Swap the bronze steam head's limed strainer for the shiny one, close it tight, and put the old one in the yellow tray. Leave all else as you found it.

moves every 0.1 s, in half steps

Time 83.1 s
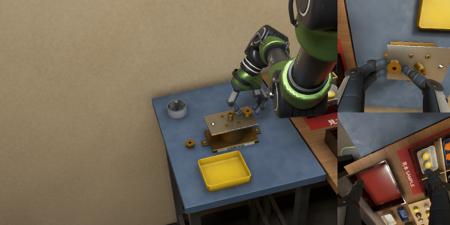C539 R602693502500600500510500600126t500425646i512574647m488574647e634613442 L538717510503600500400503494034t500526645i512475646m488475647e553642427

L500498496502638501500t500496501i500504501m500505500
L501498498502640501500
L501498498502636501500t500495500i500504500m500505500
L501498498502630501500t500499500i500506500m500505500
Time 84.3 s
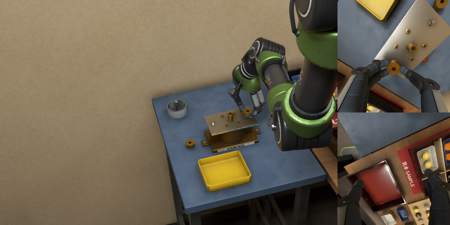C539 R602693502500600500510500600126t500425646i512574647m488574647e634613442 L538717510503600498423504563019t500520645i512484646m488484646e552648414

L502496497501360503500
L502496497498360503500t500485495
L502496497499360502500
L502496497497360501500
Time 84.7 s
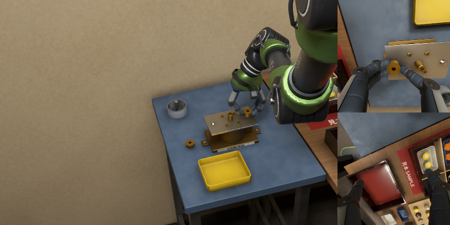C539 R602693502500600500510500600126t500425646i512574647m488574647e634613442 L538717510503600501401503485019t500520645i512484646m488484646e553642427

L502496497499360502500
L502496497497360501500
L502496497497360501500
L502496497498360499500
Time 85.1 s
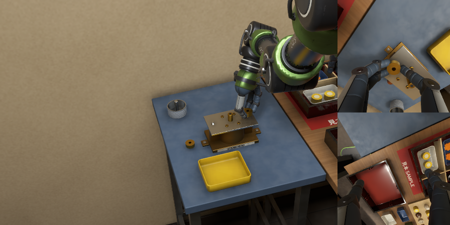C539 R602693502500600500510500600126t500425646i512574647m488574647e634613442 L538717510501600503446503416019t500520645i512484646m488484646e550631442

L505496496498358499500
L505496496498358499500
L505496496498360499500
L504496498499360497500
